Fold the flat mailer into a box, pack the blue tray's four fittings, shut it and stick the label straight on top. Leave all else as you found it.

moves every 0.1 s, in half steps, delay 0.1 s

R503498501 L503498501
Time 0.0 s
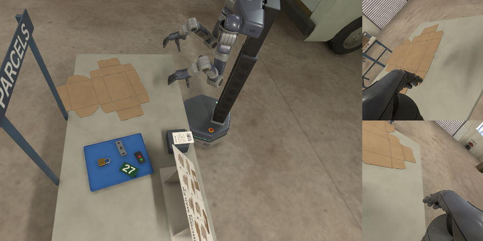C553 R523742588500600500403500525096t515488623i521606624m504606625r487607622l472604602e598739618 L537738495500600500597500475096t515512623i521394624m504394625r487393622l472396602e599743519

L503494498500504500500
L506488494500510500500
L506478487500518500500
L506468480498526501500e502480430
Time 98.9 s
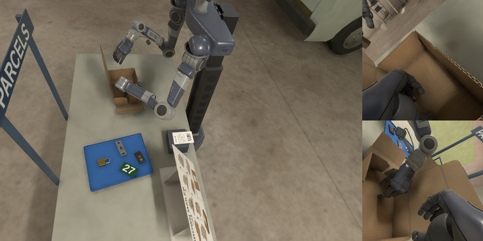C553 R443733529459591491477480405031t515524625i521570626m504569625r487570622l473572610e515743584 L452774495499600500524500403028t515483624i515424625m506456574r490459566l478461560e516718422

R499448484490534492500 Li500496500
R499448484489534490500
R497450481489534490500
R495452474489536490500
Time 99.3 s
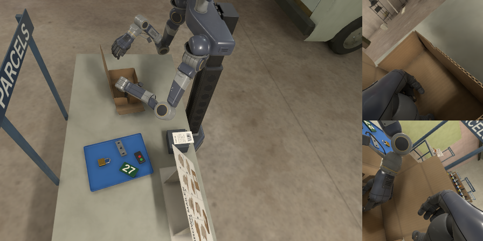C553 R443721525463593495452476416031t515524625i521570626m504569625r487570622l473572610e503740586 L452774495499600500524500403028t515483624i515424625m506456574r490459566l478461560e516718422

R494454468489536490500 Li499496501
R492456465490534492500
R489458462490534492500
R489458462489534490500
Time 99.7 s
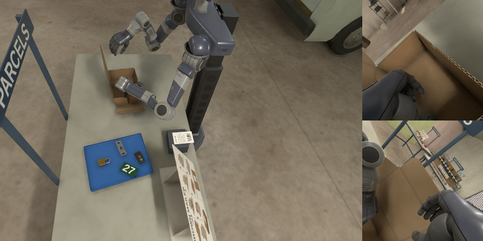C553 R441711519468595497430474433031t515524625i521570626m504569625r487570622l473572610e487732581 L452774495499600500524500403028t515483624i515424625m506456574r490459566l478461560e516718422

R488458463487534492500 Lt500498500
R488458463488534493500
R490458463490534492500 Li499495500
R489458462490534492500
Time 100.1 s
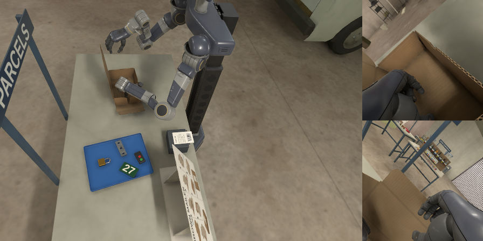C553 R439702510473596496414474456031t515524625i521570626m504569625r487570622l473572610e474722569 L452774495499600501524501403027t515483624i515424626m506456574r490459566l478461560e516718422

R478464459490530492500
R468474459493524493500
R462486463495514496500
R462496470497506499500
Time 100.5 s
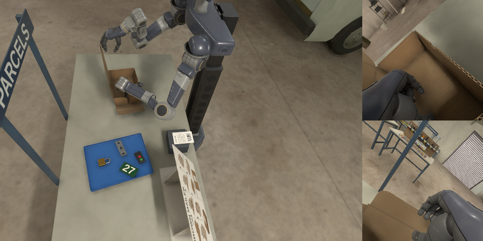C553 R435694501478597495405477478031t515524625i521570626m504569625r487570622l473572610e468712557 L453774495499600500524500403027t515482624i515424625m506456574r490459566l478461560e516718422

R473500484e492488498
Lt500499500
hold
hold
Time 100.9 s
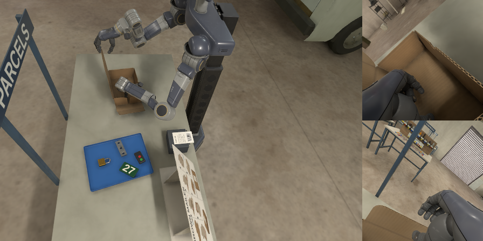C553 R429694497478597495404478481031t515524625i521570626m504569625r487570622l473572610e466709555 L452774495499600500523500403027t515482624i515424625m506456574r490459566l478461560e516718422

hold
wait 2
R502502503
Lt500499501
R499500503
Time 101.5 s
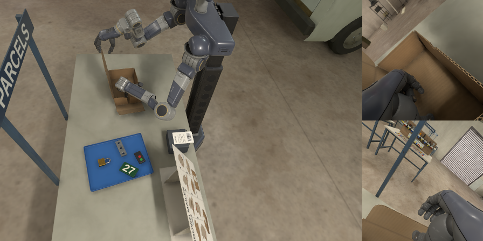C553 R429694497478597495405477481031t515524625i521570626m504569625r487570622l473572610e466709555 L453774495499600500523501403028t515483624i515424625m506456574r490459566l478461560e516718422

hold
Li500496501
R491510497502492499500 L503518501501500502500
R476526485503480498500 L503518501499500506500
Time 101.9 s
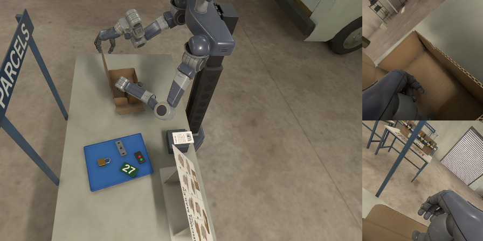C553 R429694497478597495405477481031t515524625i521570626m504569625r487570622l473572610e466709555 L452774495500600500524500403027t515482625i515424625m506456574r490459566l478461560e516718422

R472536482502478496500t500506500i500493500m500495500r500494500l499496500 L503518501498500508500
R487536492 L504520499498500511500
R500530500498496501500t500506500i500493500m500495500r500494500l500496500 L506520501497500514500
R504524502t500505500i500493500m500495500r500494500l500494500 L506520501497500514500t499500499
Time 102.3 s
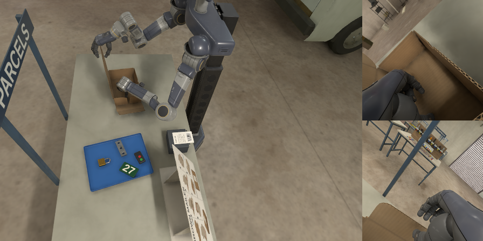C553 R425701494481598494407480469023t515528625i521565626m504566625r487566622l472569610e468713558 L453774495494600499524500403027t515482625i515424626m506456574r490459566l478461560e518718421

R502518503500500500500t500505500i500493500m500495500r500494500l500494500 L503520501496500512500e516506499
R499510503t500505500i500493500m500495500r500494500l500494500 L503520501498500511500
R499504503t500505500i500493500m500495500r500494500l500494500 L502518499497500507500
R499502503t500506500i500493499m500495500r500494500l500494500 L500518500
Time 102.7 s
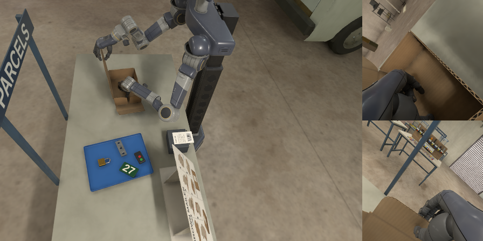C553 R426704494480598494407479468010t515533625i521557626m504560625r487559622l472563610e470716559 L453774495484599497524501403028t515483624i515424626m506456574r490459566l478461560e522719420

Rt500506500m500495500r500494500l500494500 Lt500500501
Rt500504500m500495500l500494499
R524500511498500508500t500503499m500499500r500498499l500494499
R567500526493500522500t501517493i498491496m501497498r501496498l501498499
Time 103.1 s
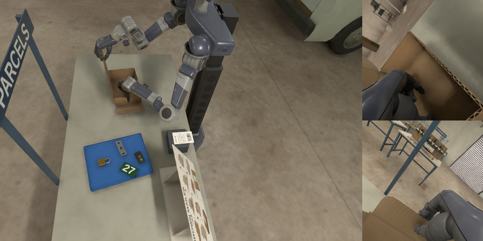C553 R426705494480598494407479468001t515537626i522552626m504554626r487553623l472556610e470716559 L453774495483598497524501403028t515483624i515424626m506456574r490459566l478461560e522720420

R583506532489500531500t503531485i498484493m501494496r501495498l501498500 Li499495500
R564512525487500535500t505539478i498479490m501491495r501495498l501498499
R540516517487500535500t505537480m500492496
R528522513488502534500r501494497l501497499e571554551 Lt501500501i500495500
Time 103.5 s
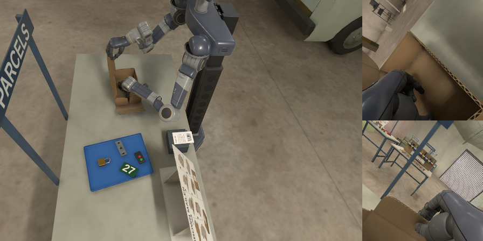C553 R439705499460591487414458470000t515540624i523551626m505552624r487553622l472555610e480727566 L453774495483598496524501403028t514483624i515424625m506456574r490459566l478461560e522719420

R521530510488502534500i498478489
R514536510488502534500 Lt501500501
R508542509490502528500i499479490
R504542507491502520500e621536531 Lt502500500i500498500
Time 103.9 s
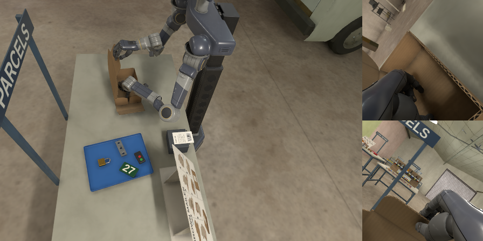C553 R444707500438575479429434475000t515540624i521552626m504553624r487553622l472555610e498739577 L453774495483598496524500403029t514482625i515421625m506456574r490459566l478461560e522719420

R499540506492502517500e632526509 Li500499500
R496536505493502514500t504533482r501495498l500499500e669516478
R498532504492502517500t502517493i500490496m501496498r500498499e694494450 Lt502498500i501500500
R499534506493502522500t500501500i500501500m500501500r500501500l500501500e675472451 Lt501493499i501506500m500500499r500500499l501500499
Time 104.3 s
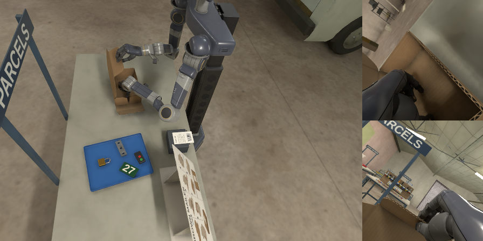C553 R446712501427563475441422479000t515540624i520552626m504552624r487552621l473552609e528745579 L453774495483598496524500403029t514483624i515421625m506456574r490459566l478461560e522719420

R503548505495500518500t500499500i500502500m500502500r500502500l500503500e620468475 Lt502487498i502512499m500500497r500500497l501500497
R502550503498500511500t500498500i499503500m499503500r500503500l500504500e561480499 Lt502483497i502517498
R497546502499500506500t500497499i499502499m500503500r500504500l500505500e521492510 Lm500500497r500500497
R494540502498500501500t500492500i500509499m500508500r500508500l498511500e503498512 Lt502493499i502513498m500500497r500500497l501500498
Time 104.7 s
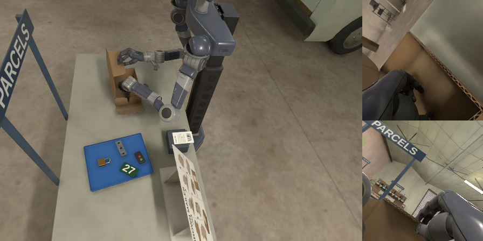C553 R448718502418551473452414483004t515538624i521556627m504556625r487555622l473555609e555739573 L453774496482598497524501403021t514476623i515424625m506456572r490460563l479461557e522720420

R493538500501500497500t500482499i500516499m500514500r500514500l500516500e500500507 Lt500504501i501507499m500500497l501500498
R493536500502500492500t500483500i500518498m501516500r501510500 Lt499516503i500495501m500501503r500500504l500500502
R493534500502502489500t500491500i500513497m501513499r500510500l501510500 Lt499518503i500494502m500500505l500500502
R492532498502502489500t500499500i500506498r500505500l500504500 Lt499520503i500493502l500501503
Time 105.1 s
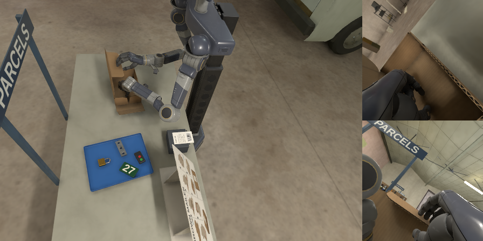C553 R447724502419551472452414483034t515523624i521572626m504572625r487568622l473570609e555739574 L453775496482598498524502403011t516468622i515428624m506457569r490460562l479461556e522720420

R494524499503500491500i501497501m500503500 Lt500520502i500493501l500500502
R500514500503500491500i500494501m500499500r500499499 Lt501519502
R505504504504500488500i500493501m500497500r500497499 Lt501517501
R509488506507500481500i500493500m500495500e527486464 Lt502516501i500494501
